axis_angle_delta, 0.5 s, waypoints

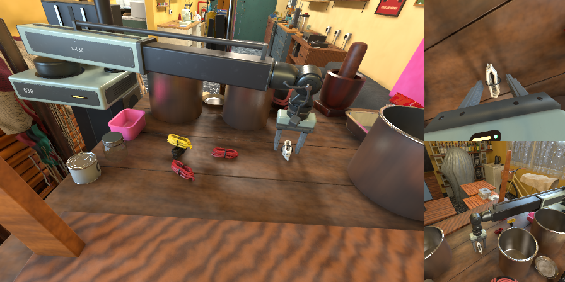R 152 884 25, -13 7 -99, -11 -99 -6, 62. Camera 761 667 447, -81 -7 -58, -13 99 7

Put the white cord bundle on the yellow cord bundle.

position: 0.3 0.2 0.0; rotation: -0.02 -0.01 -1.00 2.2; gripper: 2.2
